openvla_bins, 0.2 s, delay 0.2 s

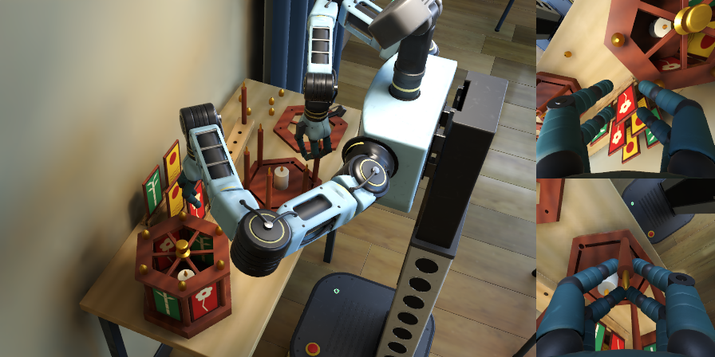R 115 -67 1621, -2 68 73, 51 63 -58, 10, tips 19 -13 130, 19 13 131, -19 6 128, -19 -6 128. L -143 37 1388, -2 68 73, -93 25 -26, 27, tips 18 22 131, 19 -22 131, -19 -22 131, -19 22 131. Base. Camera 1285, 2 -68 -73

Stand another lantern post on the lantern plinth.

128 129 129 128 128 128 21 128 119 131 128 142 134 128 134 131 128 121 131 128 128 128 128 128 128 64 128 128 128 128 128 128 128 128 128 128 128 128 128 128 128
